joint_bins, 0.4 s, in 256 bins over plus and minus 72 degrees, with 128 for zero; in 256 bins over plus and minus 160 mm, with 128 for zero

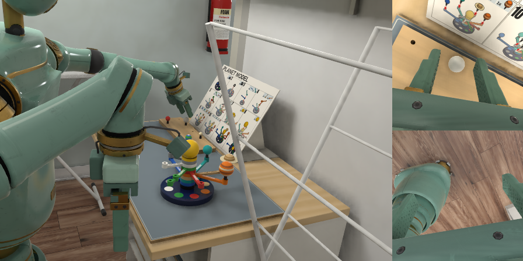R joints 139 88 -109 134 150 -128 93, 337 -367 245, 0 0 -100, 0 -100 0, 110. L joints 64 71 -58 69 84 -66 -130, 571 634 83, 43 25 -87, 52 -86 0, 45. Torso joints 252. Base. Camera 353 -890 601, 16 92 -36, 99 -15 7

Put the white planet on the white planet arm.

128 128 128 128 128 128 128 255 123 124 127 123 124 136 126 104 128 128 128 128
